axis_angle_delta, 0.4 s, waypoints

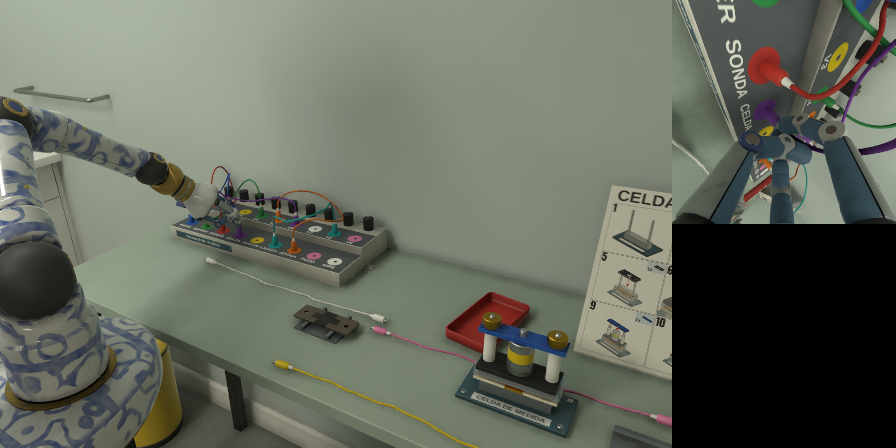R 635 165 75, 62 -36 -69, 60 -35 72, 8, tips 0 21 117, 7 -2 141, -8 -1 140. Base. Camera -262 -752 626, 75 52 -41, 55 -83 -5

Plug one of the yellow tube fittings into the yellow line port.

position: -0.1 0.0 0.1; gripper: 2.7; thumb: 0.0 0.0 0.1; index: 1.3 1.1 0.5; middle: -1.1 1.0 0.4
base: 0.0 0.0 0.0
